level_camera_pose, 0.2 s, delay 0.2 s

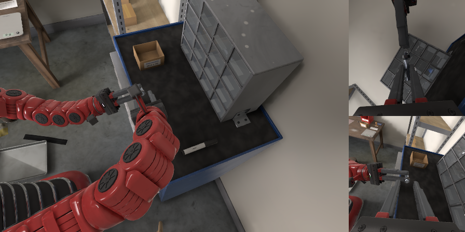R -51 528 313, -20 60 77, 92 -16 36, 32. L -70 569 363, 90 -41 16, 43 77 -47, 12. Camera 699, 7 90 43, 100 -8 0
R487632328480560577592484536032 L483642341590459516543577453012

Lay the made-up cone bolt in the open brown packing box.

R488630326480561577592484537032 L486647352583469546554566447000
